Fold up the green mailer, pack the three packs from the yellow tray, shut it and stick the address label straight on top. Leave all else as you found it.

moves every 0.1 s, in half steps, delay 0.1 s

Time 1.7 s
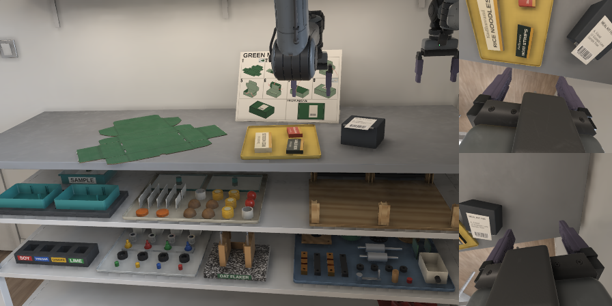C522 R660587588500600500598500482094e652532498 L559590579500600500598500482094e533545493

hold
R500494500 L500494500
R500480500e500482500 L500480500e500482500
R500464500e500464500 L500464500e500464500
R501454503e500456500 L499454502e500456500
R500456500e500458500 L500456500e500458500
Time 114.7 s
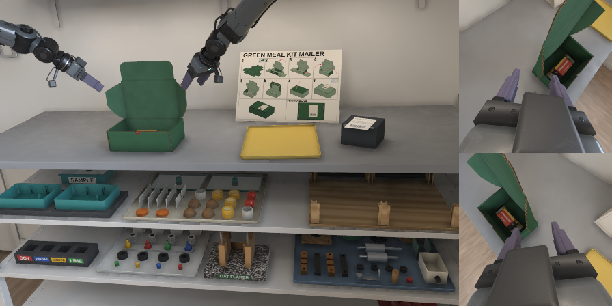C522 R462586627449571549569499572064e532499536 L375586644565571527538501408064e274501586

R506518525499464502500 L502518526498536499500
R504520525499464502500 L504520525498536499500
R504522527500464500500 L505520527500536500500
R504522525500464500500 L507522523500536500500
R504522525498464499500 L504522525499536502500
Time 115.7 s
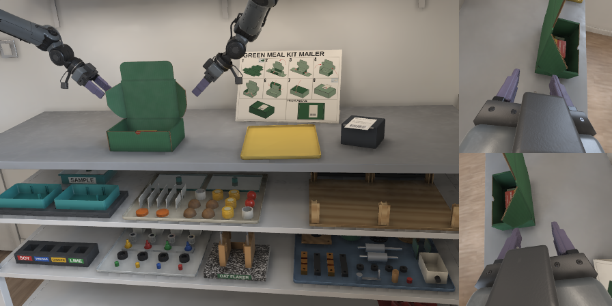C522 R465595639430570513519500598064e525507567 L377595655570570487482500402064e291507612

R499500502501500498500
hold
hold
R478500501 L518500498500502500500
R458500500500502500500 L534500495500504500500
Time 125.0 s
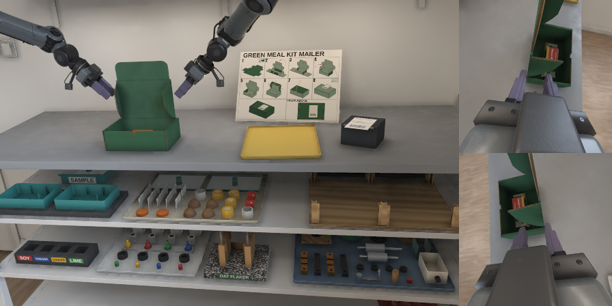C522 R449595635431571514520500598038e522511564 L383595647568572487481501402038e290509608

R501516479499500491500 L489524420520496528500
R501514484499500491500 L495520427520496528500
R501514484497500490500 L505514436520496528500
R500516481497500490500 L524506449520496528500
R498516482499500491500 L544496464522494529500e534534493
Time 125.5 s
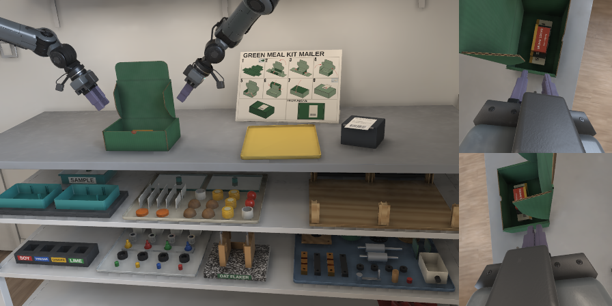C522 R450599629437577512520500598000e523511562 L380601627547588504482514403025e283509596

R498512487499500491500 L543492481516496522500e537538490
L521494494507498511500e525532470
Le513524456
R500500500 Le510520453
Le512520451
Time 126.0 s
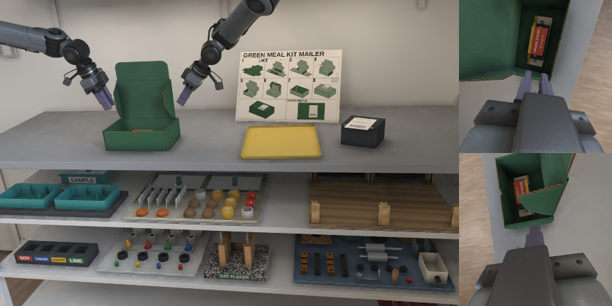C522 R449602627442580512520500598000e522511561 L387600622533593515482522404020e290517590

Le515520450
R501500498 L506498500503500503540e520520454
R498506493499500496500 L532484500510498514540e535526478
R498514487498500493500 L555466500516496522540e548530508
R496516486499500491500 L559444505513496517540
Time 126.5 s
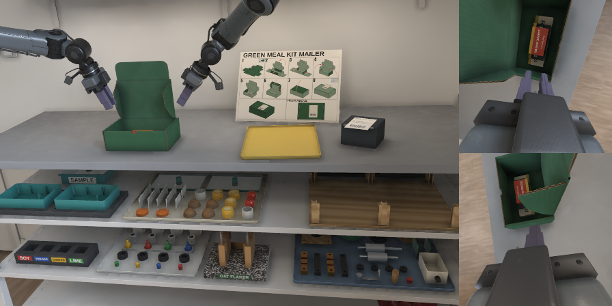C522 R449602626443581511520500598000e522511561 L390598622529594519482524405022e296523578

R494514485499500491500 L553428512509496510540
R492514487499500491500 L546420520508498507527
R494516485498500489500 L545416522508498507500
R494516485498500489500 L545412522506496506500
R492516487499500491500 L543414528507496504500
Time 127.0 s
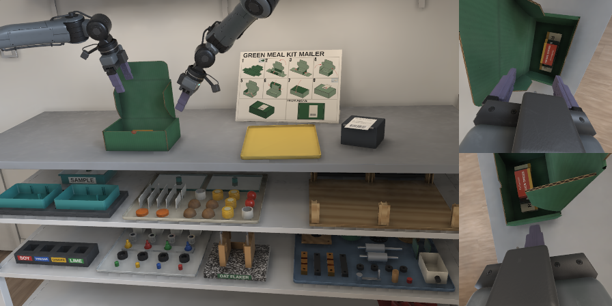C522 R448606622450586510520500598000e521513560 L405579625518594529481532407078e311531579

R489516488499500491500 L541424535509498505500
R487516489499500491500 L538434549508498507500
R489514490499500491500 L535448565508498507500
R491516489497500490500 L533464577506498506500
R488516492497500490500 L528472590506496506500
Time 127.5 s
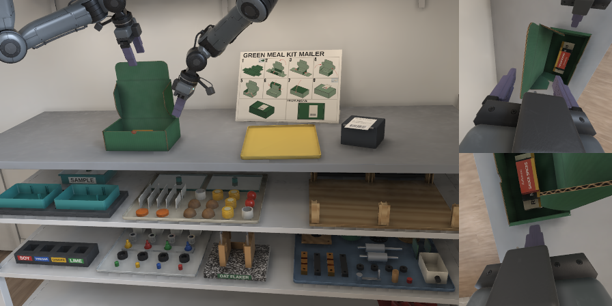C522 R445611618458590509519500598000e518515560 L416559637512593535482537409078e332536583

R490514492499500491500 L525478587507498504500
L514488551506498502500
R497502497 L504498514
hold
hold
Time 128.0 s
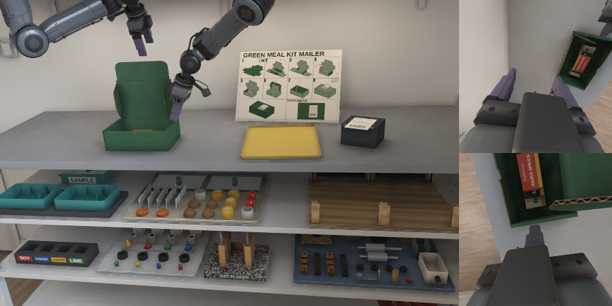C522 R443614617463593507519500598000e516517561 L421555653508591540482540410078e342534593

R496518505 L495516502493500502500
R493536508 L492532506486500504500
R494536504 L494532504
R499524502 L497522501
L498514495500500500500
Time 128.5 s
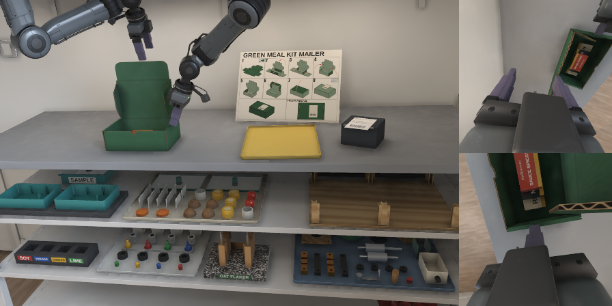C522 R442619618463593507519500598000e512520562 L420560654506594534482535408078e344535591

R503508499 L496508486
L496510480
L495512477
L494516475496500501500
L495520473491500501500
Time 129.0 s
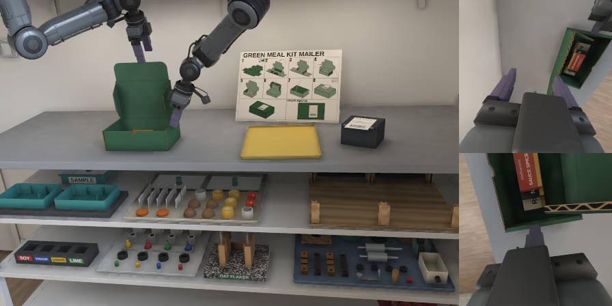C522 R442620618462592507519500598000e512520562 L419561651506594534482534408077e342535589

L495526473491498501500
L494532475489498501500
L494544475487500502500
L495548477486500504500
L494552479486500504500
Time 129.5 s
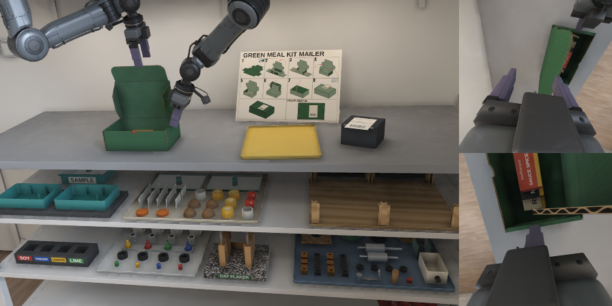C522 R442620618462592507519500598000e512520562 L418566643504598521481522404078e347536580

L496550482487500502500
L496548486487498502500
L497548490486500504500
L499546497486500504500
L501544504489500502500
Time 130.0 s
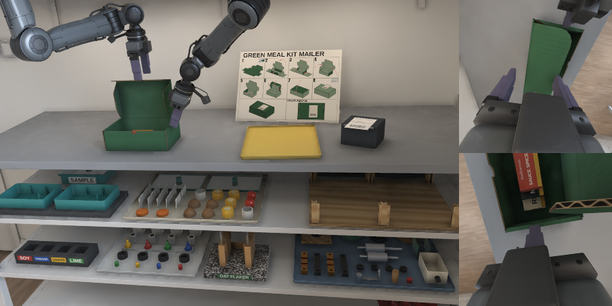C522 R442620618462592508519500598000e512520562 L417579639501600506481506402078e351536576

L501538511494500500500
L502532513
L499518508
L499506504
hold
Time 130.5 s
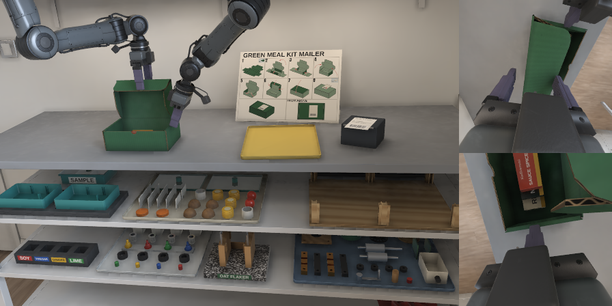C522 R442620618462592508519500598000e512520562 L417587641500600499481499402078e354536578

hold
L500502500502500501480
hold
hold
hold
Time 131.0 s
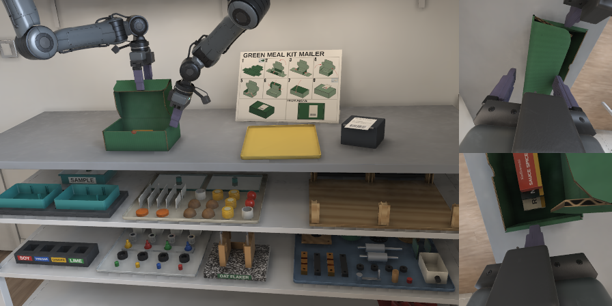C522 R442620618462592508519500598000e512520562 L417588641500600500481500402078e354536578

hold
hold
L498502499
L495504490
L491506476
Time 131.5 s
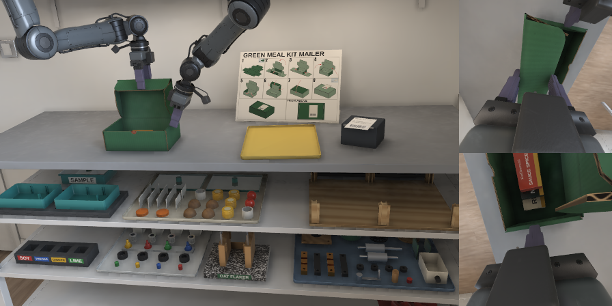C522 R442620618462592508519500598000e512520562 L417587640500600500481500402059e354536578

L490514463504498499500
L488522454509498499500
L489530452516500497500
L490536454520500496500
L491542457523500495500
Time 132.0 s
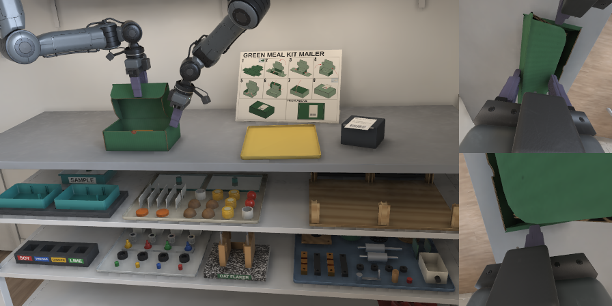C522 R442620618462592508519500598000e512520562 L415592630502600509482509402059e342537575

L493546459525500496500
R501508498499500497500 L493546464525502496500
L495548471525502494500
L494546475525500494500
L492544480525500496500
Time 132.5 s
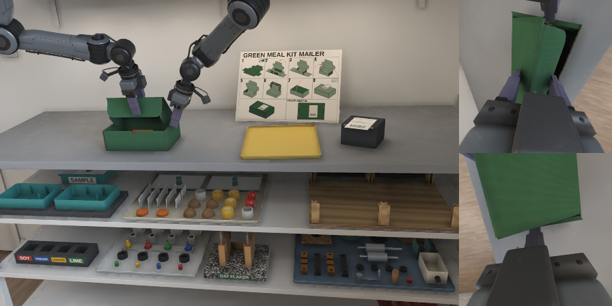C522 R442620618462592507519500598000e512520563 L414604620506594533482533407059e322530598

L493540485523500495500
L493534489520500496507
L491530482509500499500
L490526473493500502500
L492524468479500506500
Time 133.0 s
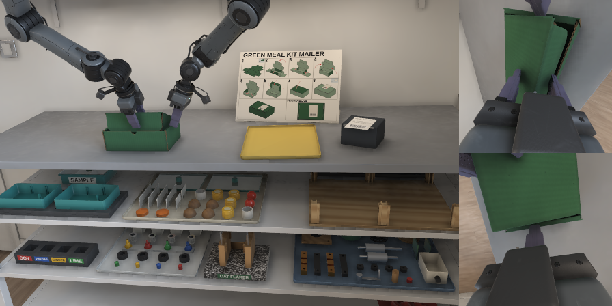C522 R442620618462592507519500598000e512520563 L412612617510587548484549414059e331523616

L495524473473500505500
L498524482471500505500
L496524488471500505500
L498524493478500503500
L497524497487500502500
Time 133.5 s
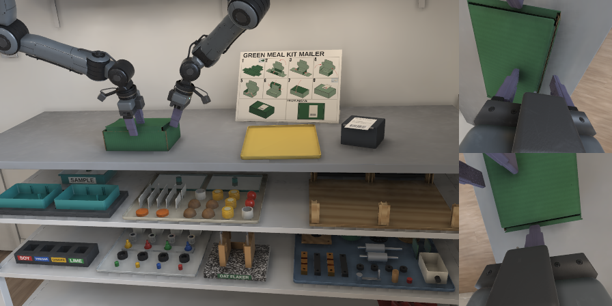C522 R442620618462592507519500598000e512520563 L411618611505596526482527405066e325531598

L498518499
L500512500497500501500
R501508498 L500510500
hold
hold
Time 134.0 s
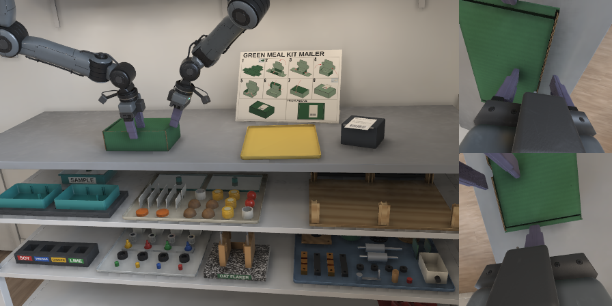C522 R442620618462592507519500598000e512520563 L411621611504598521482521404066e326532594

R501496498 L499490497
R499484497501500496530 L499470497497500501460
R499474496513502492500 L496460505496494501460
R506474489526504486500 L491462514494486500460
R508474482531506483500 L489464515492484499460
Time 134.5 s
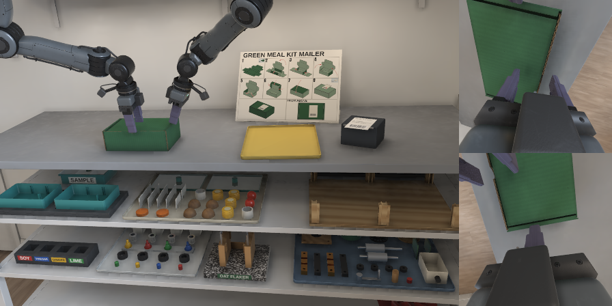C522 R442616618467593514520493598000e514519560 L410615612503598519485519403056e324533592

R508472482532506481500 L488464517494484500460
R508472484532506481500 L487464519494484500465
R508472484533508484500 L488466517494484500500
R513474481533508484500 L483468513494484500500
R518478479531506483500 L481470513494484500500
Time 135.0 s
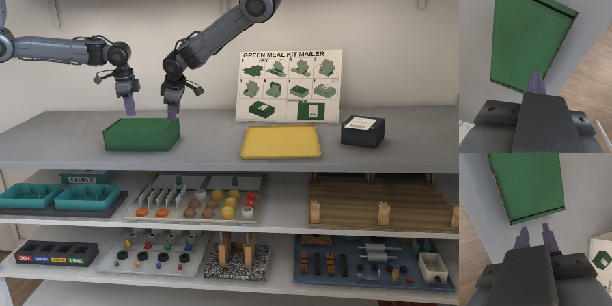C522 R444608613483589542522461590030e520515547 L406605616501599513500513401000e323535580

R522480480534506482500 L475472512494486500500
R524482481534508482500 L473472510494486500500
R525484477534508482500e470520475 L470476507494484500500
R527484477534506482500 L468478506494484500500
R526482479534506480500 L465478505494484500500
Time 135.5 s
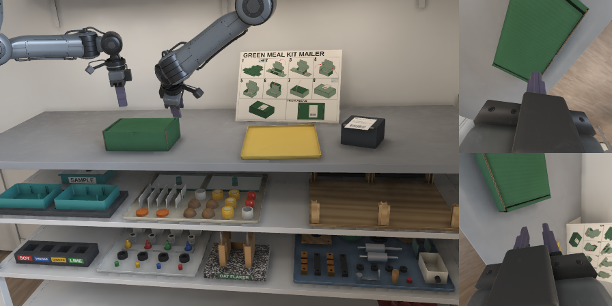C522 R451603607500574567518434573030e516517540 L399598619501600506515506401000e325535566

R522482478532508479500 L465478503494484500500
R520480477532508481500e459520460 L463478502493484502500
R522480478531506483500e460516455 L467480504494486500500
R516488484520504490500e475510468 L480488502497492501500
R504496495508502496500
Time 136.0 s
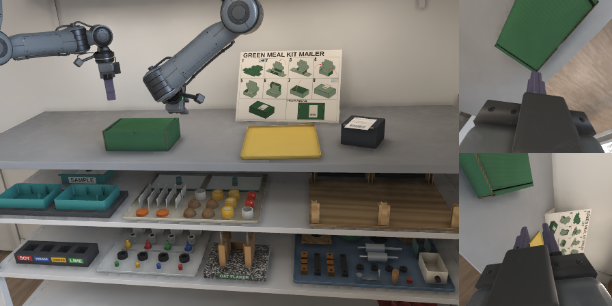C522 R457598600515552584509414551030e506522530 L390592620501600500528500404000e331534553

hold
L499500502500500500500
hold
hold
B500499500
B501495498
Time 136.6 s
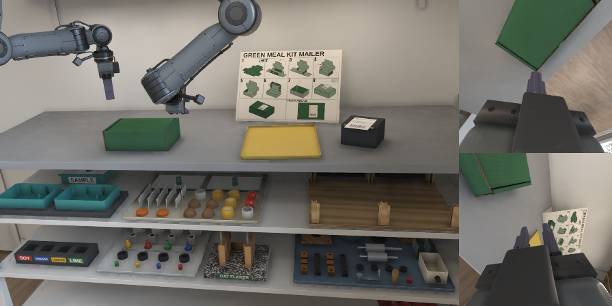C522 R457598600516550585509413549030e505523528 L389592620500600500529500404000e331535553

B503488494
B506480490
L504500499 B509471486
B511463482
B512456478
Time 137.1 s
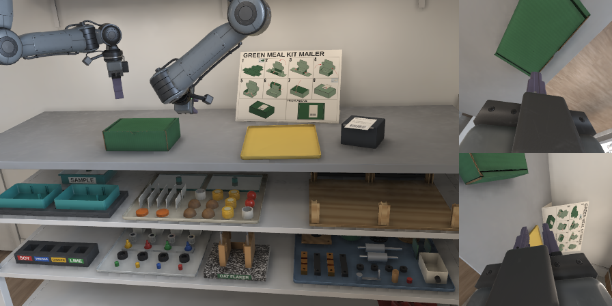C522 R466598600518550585511413549030e513523526 L400592621500600500526500403000e339534556

B513450475
B515445473
B516440471
B517437469
B517435468
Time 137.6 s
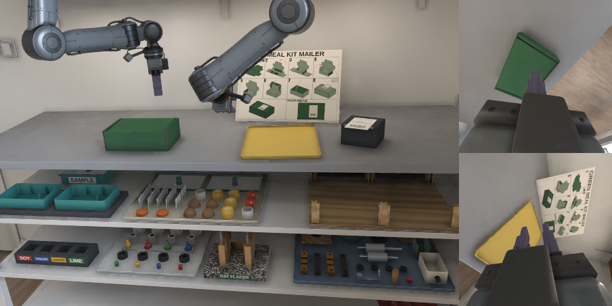C522 R496598596525550583515413548030e539523517 L432592622500600500518500402000e370535563

B518434468
B518434468
B517435468
B516437469
B516440471
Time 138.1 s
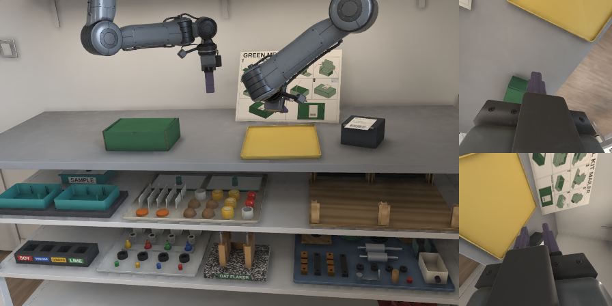C522 R543598584536550579521413545030e572523502 L483592620500600500504500400000e409535569

B515445473
B514450475
B512456478
B510463482
B508471486
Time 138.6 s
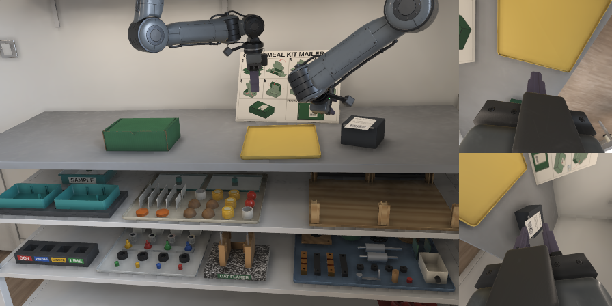C522 R576598571544550575525413543030e596523487 L520592613500600500494500400000e441535570

B506479490
B504488493
hold
hold
hold
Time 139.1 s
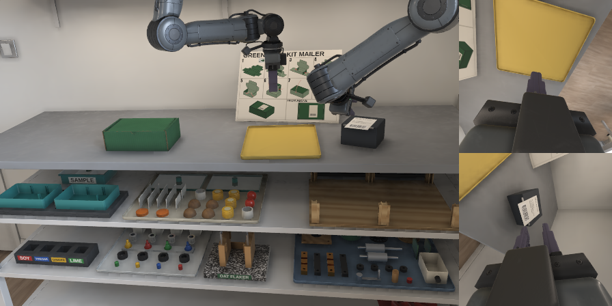C522 R587598566546550573527413542030e604523481 L532592609500600500490500400000e452535570

hold
hold
hold
R507528511511500493500e465516503
R514558522522500486500e427532511
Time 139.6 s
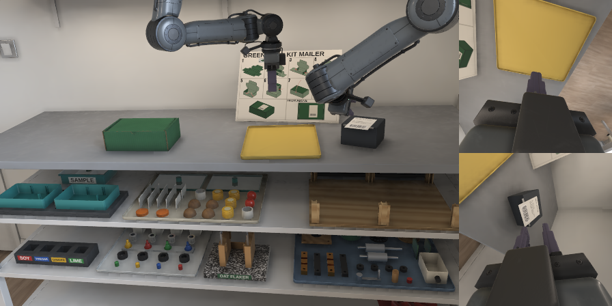C522 R587598566546550573527413542030e604523482 L532592610500600500490500400000e452535570

R513570523527500484500e406540523
R517566525525500483496e398540539
R519554524522502486500e404534552
R519542525518502489500e412528567
R519534525514500490500e421522577
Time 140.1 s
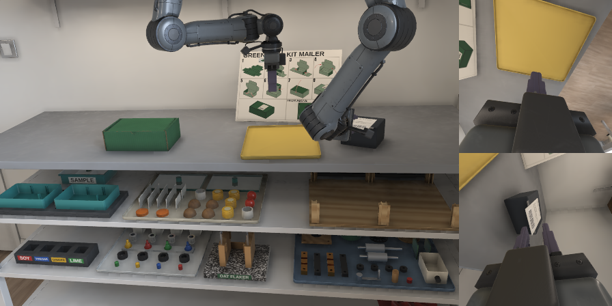C522 R591614573552525581514403521030e580533490 L532592610500600500490500400000e452535570

R518522527506500494500e457514557
R518508527e497506528
R523502527e513502513
R518500523e512502508
R507500515
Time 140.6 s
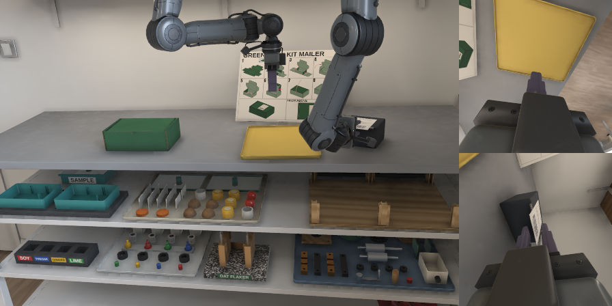C522 R596619581553517583509401514026e571536503 L532592610500600500490500400000e452534570

R502500505500500500497
hold
hold
R500500500500500500474
hold
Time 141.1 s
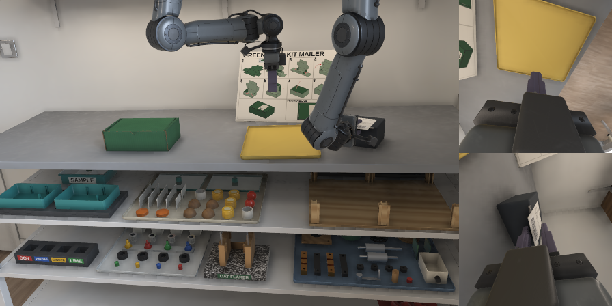C522 R597619583553517583509401514023e571536504 L532592610500600500490500400000e452534570

hold
hold
hold
R494476492500498500500
R487450487500492500500
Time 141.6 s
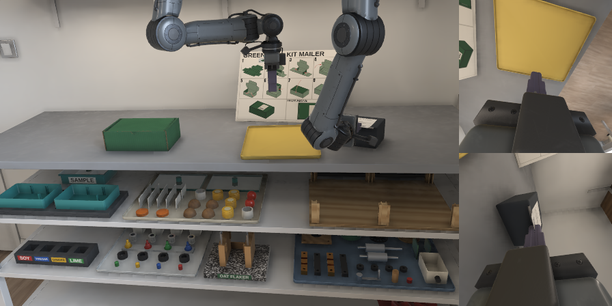C522 R597618583553517583509401514000e571536504 L532592610500600500490500400000e452534570

R476438483497482501500
R467434493500474500500
R448446510502470501500
R431466523500470500500
R417482539500470500500
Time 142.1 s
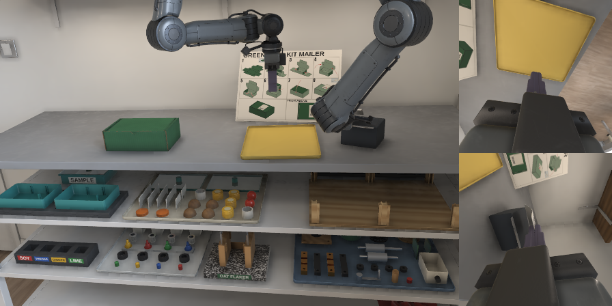C522 R588603582536518592507402517000e590530487 L532592609500600500490500400000e452534570

R410494547503470499500
R405498550503468499500
R410500547500470500500
R446500528500482500500
hold
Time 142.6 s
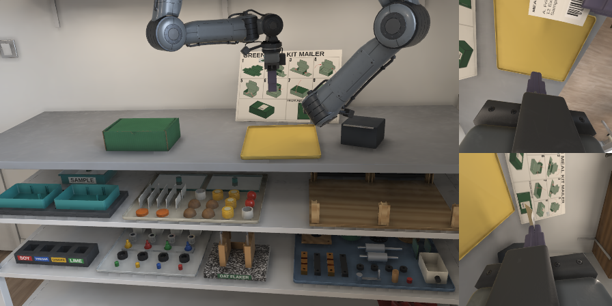C522 R564601594510517598501401517000e592531493 L532592610500600500490500400000e452534570

hold
hold
B500501500
B498504500
B495509499
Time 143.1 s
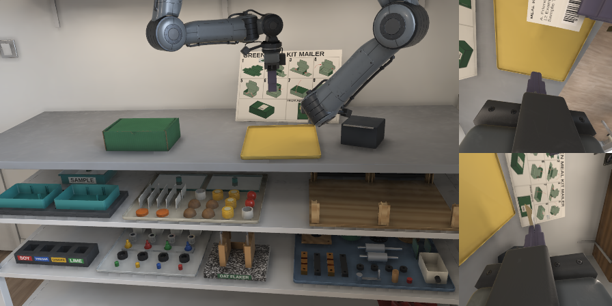C522 R563601594509517598501401517000e592531493 L531592610500600500490500400000e452534570

B492515498
B489521498
B485527497
B482533497
B480539496
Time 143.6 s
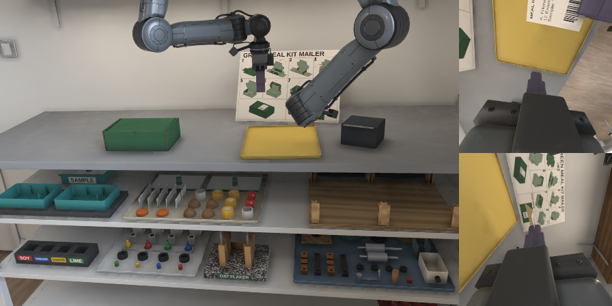C522 R553601595510517598501401517000e581531494 L522592610500600500490500401000e442534571

B477543496
B475547495
B473551495
B471555494
B469558494
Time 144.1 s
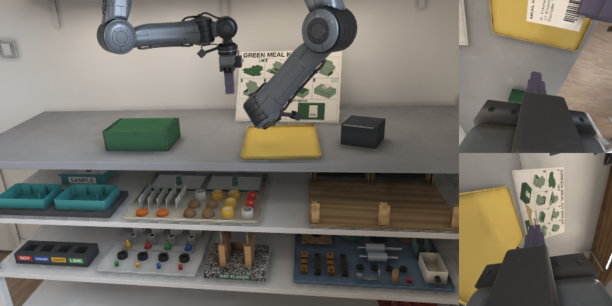C522 R523601596511517598502401517000e553531495 L492592613500600500488500401000e415534574

B468560494
B467561494
B467562493
B467563493
B467563493
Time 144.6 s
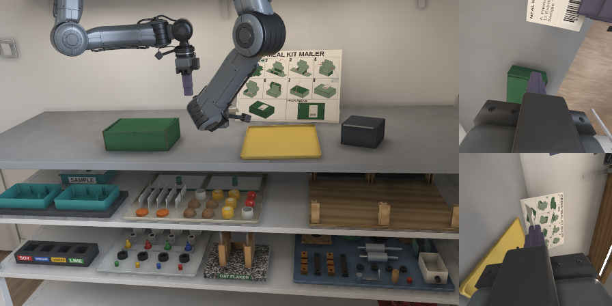C522 R486601599514517598502401517000e514531497 L455592616500600500485500401000e378534580

B467562494
B468560494
B469558494
B471555494
B472552495
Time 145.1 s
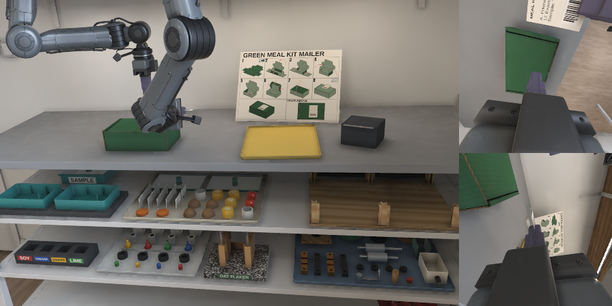C522 R450601603516517597503401517000e475531500 L420592621500600500483500401000e341534586

B474549495
B477545495
B479539496
B482534497
B485528497
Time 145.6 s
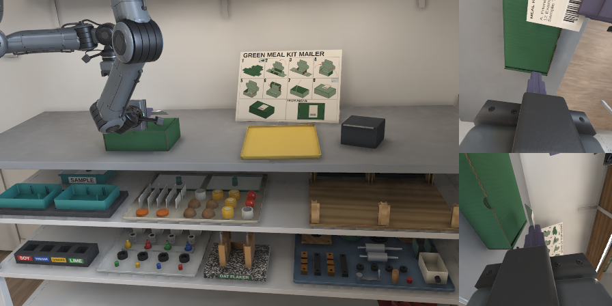C522 R423601606518517597503401517000e444531503 L393592624500600500481500402000e312534592

B488523497
B491517498
B494510499
B497504500
hold
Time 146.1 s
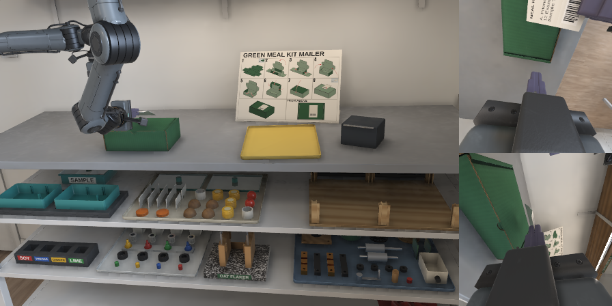C522 R412601608519517597503401517000e431531504 L382592626500600500481500402000e300534594

hold
hold
hold
R504506514 L538518513
R505512527 L576534526
R510516533 L594538534
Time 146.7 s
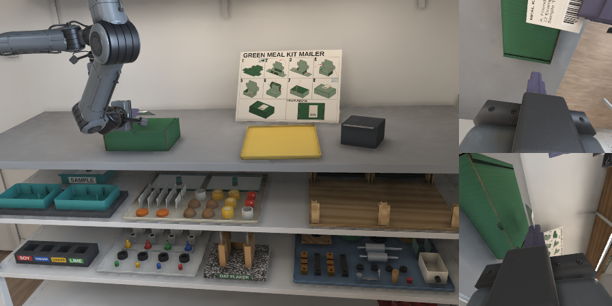C522 R412602608519517597503402517000e431532505 L385594627500600500481500402000e302535596

R505522527502500501500 L589540530
R502522524 L584544527500498500500
R504520527 L582546526
R506524519500498500500 L575558521
R503530510 L562564517
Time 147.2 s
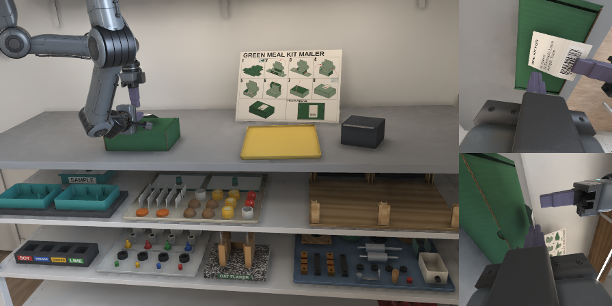C522 R414607616519516597503401516000e426535513 L410605635499600500481500402000e325537611

R501528503503500499500 L533552507
R498524499 L508534503
R496514499502500501500 L498526499
R501504498500500500514 L501524498
L501514498
